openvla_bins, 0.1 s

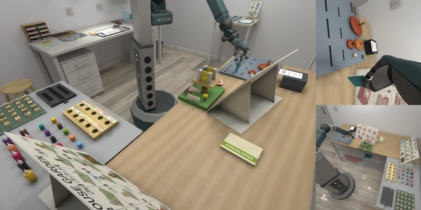R 497 -259 1014, -10 98 15, 97 13 -19, 0, tips 15 35 125, 17 50 125, 6 44 69. Base. Camera 1357, -2 -79 -62

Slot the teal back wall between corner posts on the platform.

115 128 114 129 133 132 0 128 128 128 128 128 128 128 128 128 128 128 128
